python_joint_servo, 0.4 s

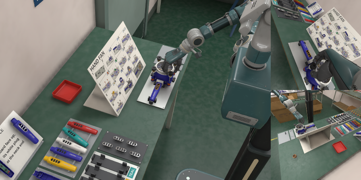R joints 42 96 -76 122 76 -23 -4, 375 -317 859, -1 -1 -100, 84 55 -1, 28, tips 15 25 125, 24 68 125, 6 68 125, -10 41 66, -22 39 59. Torso joints 713. Base. Camera 181 906 1963, 21 -66 -72, -94 -35 5
arm.servo_j([0.734, 1.668, -1.333, 2.125, 1.332, -0.399, -0.065])
arm.gripper.move(0.028)
arm.move_thumb(0.015, 0.025, 0.125)
arm.move_index(0.024, 0.068, 0.125)
arm.move_middle(0.006, 0.068, 0.125)
arm.move_ring(-0.010, 0.041, 0.066)
arm.move_little(-0.022, 0.039, 0.059)
torso.move(0.713)
base.move(0.000, 0.000, 0.000)

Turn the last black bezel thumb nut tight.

arm.servo_j([0.762, 1.597, -1.282, 1.969, 1.975, -0.637, -1.016])
arm.gripper.move(0.029)
arm.move_thumb(0.014, 0.025, 0.125)
arm.move_index(0.024, 0.069, 0.126)
